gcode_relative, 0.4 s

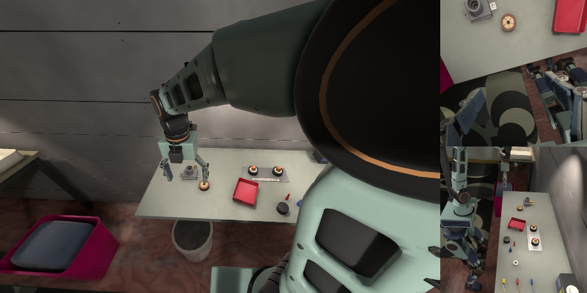R 323 265 265, 0 0 -100, -3 -100 0, 112. Base. Camera 5 138 685, 76 3 -65, 3 -100 0

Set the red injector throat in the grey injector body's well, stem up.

G91 G1 X17.5 Y-85.3 Z-23.1 A0.3 B0.0 C-4.0 S50.3
